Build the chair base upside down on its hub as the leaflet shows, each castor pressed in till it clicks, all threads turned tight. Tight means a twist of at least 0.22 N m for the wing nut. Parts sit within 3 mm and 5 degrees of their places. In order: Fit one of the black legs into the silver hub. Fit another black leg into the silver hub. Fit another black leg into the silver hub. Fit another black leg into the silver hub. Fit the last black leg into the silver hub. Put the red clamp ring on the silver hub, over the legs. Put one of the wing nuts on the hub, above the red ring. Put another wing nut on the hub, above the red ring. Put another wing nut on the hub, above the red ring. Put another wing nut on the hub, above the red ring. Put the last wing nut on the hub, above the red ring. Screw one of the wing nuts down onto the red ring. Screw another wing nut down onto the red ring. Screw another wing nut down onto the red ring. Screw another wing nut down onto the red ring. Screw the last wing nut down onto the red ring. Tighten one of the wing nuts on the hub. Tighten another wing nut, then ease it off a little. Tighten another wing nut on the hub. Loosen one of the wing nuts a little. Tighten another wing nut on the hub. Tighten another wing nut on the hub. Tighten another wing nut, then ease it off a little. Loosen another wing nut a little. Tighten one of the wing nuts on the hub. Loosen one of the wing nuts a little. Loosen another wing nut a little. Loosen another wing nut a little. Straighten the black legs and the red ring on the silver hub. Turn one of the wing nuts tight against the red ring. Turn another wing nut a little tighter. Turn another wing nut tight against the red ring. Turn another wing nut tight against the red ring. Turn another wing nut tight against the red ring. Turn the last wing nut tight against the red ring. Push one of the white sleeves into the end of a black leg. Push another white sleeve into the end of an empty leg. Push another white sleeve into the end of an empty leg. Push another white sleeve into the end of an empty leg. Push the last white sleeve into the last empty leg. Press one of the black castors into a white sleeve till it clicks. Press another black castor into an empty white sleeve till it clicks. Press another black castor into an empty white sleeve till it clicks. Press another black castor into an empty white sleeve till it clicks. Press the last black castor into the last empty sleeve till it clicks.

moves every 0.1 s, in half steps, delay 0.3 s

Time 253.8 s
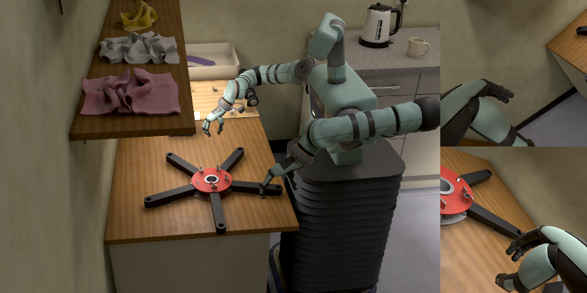C533 R495756671500600501405500469029t513518604i520560605m506560605e543725747 L543709513500600500596500529080t513510603i518411604m503410605e638655526

B501440501
B501444501
B500449500
B500456500
B501464501
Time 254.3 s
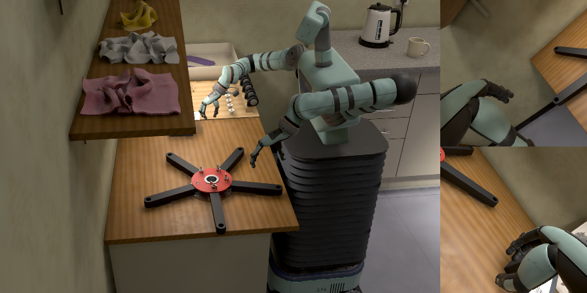C533 R491756707500600500405500469029t513518604i520560605m506560605e538725783 L538708549500600500596500529080t513510603i518411604m503410605e634655562

B501473501
B500482500
B500491500
hold
hold
